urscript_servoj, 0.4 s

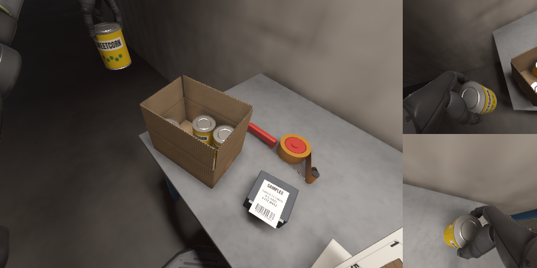R joints 86 116 -69 84 80 -83 41, 190 -739 277, 0 25 -97, 32 -92 -23, 79, tips 16 2 125, 24 97 126, 6 96 125, -10 42 56, -22 42 51. L joints 106 29 -63 32 77 -89 -20, 653 339 386, -13 5 -99, -92 37 14, 79, tips 16 -2 125, 23 -95 125, 6 -96 126, -10 -43 56, -22 -42 51. Torso joints 273. Base. Head 5 47. Camera 99 4 598, 64 6 -77, 9 -100 -1
servoj([1.4929, 2.0279, -1.2029, 1.4696, 1.3996, -1.4568, 0.7113]) # right
rq_move(44) # right
set_thumb([0.016, 0.002, 0.125]) # right
set_index([0.024, 0.097, 0.126]) # right
set_middle([0.006, 0.096, 0.125]) # right
set_ring([-0.010, 0.042, 0.056]) # right
set_little([-0.022, 0.042, 0.051]) # right
servoj([1.8508, 0.5067, -1.1017, 0.5560, 1.3517, -1.5595, -0.3425]) # left
rq_move(45) # left
set_thumb([0.016, -0.002, 0.125]) # left
set_index([0.023, -0.095, 0.125]) # left
set_middle([0.006, -0.096, 0.126]) # left
set_ring([-0.010, -0.043, 0.056]) # left
set_little([-0.022, -0.042, 0.051]) # left
set_torso([0.273])
set_base([0.000, 0.000, 0.0000])
set_head([0.0889, 0.8196])

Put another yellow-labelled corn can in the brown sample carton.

servoj([1.4648, 1.8915, -1.0801, 1.6633, 1.4331, -1.5638, 0.8468]) # right
rq_move(84) # right
set_thumb([0.017, 0.031, 0.123]) # right
set_index([0.023, 0.080, 0.127]) # right
set_middle([0.006, 0.082, 0.124]) # right
set_ring([-0.010, 0.042, 0.057]) # right
servoj([1.8533, 0.5065, -1.1015, 0.5560, 1.3518, -1.5615, -0.3419]) # left
rq_move(85) # left
set_thumb([0.018, -0.033, 0.123]) # left
set_index([0.022, -0.077, 0.126]) # left
set_middle([0.006, -0.081, 0.125]) # left
set_ring([-0.011, -0.042, 0.056]) # left
set_little([-0.022, -0.041, 0.051]) # left
set_base([0.000, 0.000, 0.0006])
